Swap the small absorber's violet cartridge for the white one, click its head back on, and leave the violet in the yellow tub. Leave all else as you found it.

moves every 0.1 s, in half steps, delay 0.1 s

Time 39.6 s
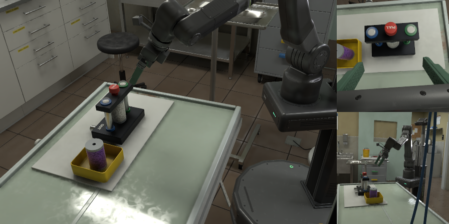C535 R473633495453586518535500594110e580550517

hold
hold
hold
hold
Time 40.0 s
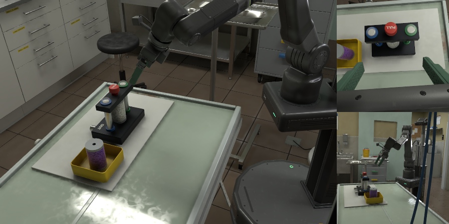C535 R473633495453587518535500594110e580550517

hold
hold
hold
hold
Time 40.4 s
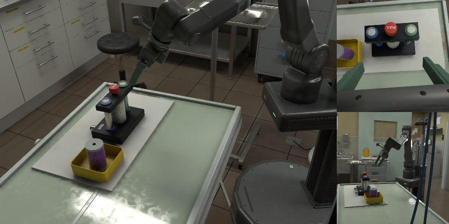C535 R473633495453587518535500594110e580550517

done
